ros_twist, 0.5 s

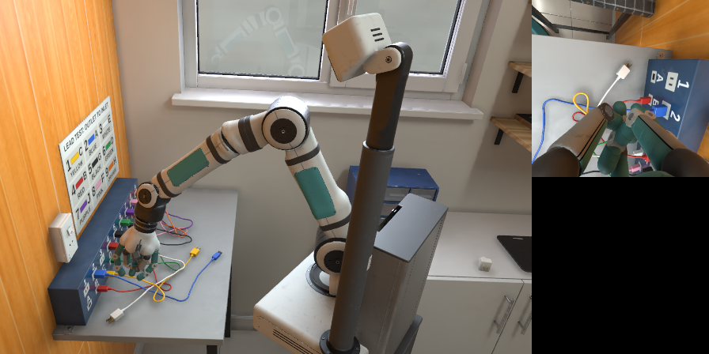R 520 306 124, 10 33 -94, 98 -21 3, 22, tips 0 24 109, -23 9 81, 14 20 147, 4 -8 128, -23 -8 147. Base. Camera -285 824 944, 51 -71 -48, -80 -60 5

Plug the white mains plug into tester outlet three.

twist: {linear: {x: 0.014, y: 0.031, z: -0.055}, angular: {x: 0.42, y: 0.72, z: -1.00}}
gripper: {position: 0.029}
thumb: {thumb_x: 0.000, thumb_y: 0.000, thumb_z: 0.000}
index: {index_x: 0.000, index_y: 0.000, index_z: 0.000}
middle: {middle_x: 0.000, middle_y: 0.000, middle_z: 0.000}
ring: {ring_x: 0.000, ring_y: 0.000, ring_z: 0.000}
little: {little_x: 0.000, little_y: 0.000, little_z: 0.000}
cmd_vel: {linear: {x: 0.000, y: 0.000}, angular: {z: 0.000}}
